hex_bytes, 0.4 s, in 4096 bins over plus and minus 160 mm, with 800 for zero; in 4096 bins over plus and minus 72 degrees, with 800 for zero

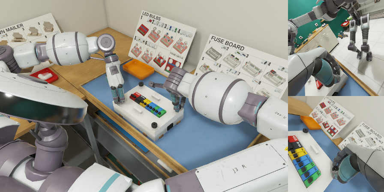R 112 730 779, -1 100 1, 39 0 92, 15, tips 22 39 153, 33 75 154, 9 74 154. L -168 729 851, 2 100 1, -38 0 93, 15, tips 21 -40 153, 33 -75 155, 9 -74 154. Camera 824, -4 65 76, 100 6 0

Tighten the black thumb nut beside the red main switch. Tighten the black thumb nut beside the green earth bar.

8067F880A808805CB9FFF8008008008008008008008008007FF7FD80C8037FACC9FEC7EA8057F9800800800800800800
